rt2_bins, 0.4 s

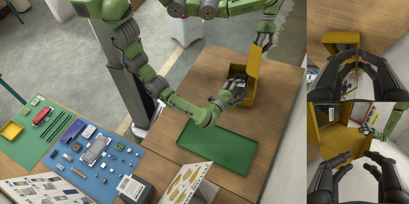R 600 -160 221, 39 91 -12, -39 28 88, 26, tips 18 -21 146, 18 22 147, -18 21 147, -18 -21 147. L 657 152 168, 2 -50 -87, 100 4 0, 0, tips 18 5 147, 18 -8 146, -18 -7 147, -18 7 146. Base. Camera 636 -896 1128, -35 48 -80, 91 37 -17

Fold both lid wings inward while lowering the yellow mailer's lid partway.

0 132 92 134 47 76 179 202 128 128 128 128 128 128 128 128 128 128 128 128 128 128 128 128 128 128 255 128 128 128 128 128 128 128 128 128 128 128 128 128 128 128
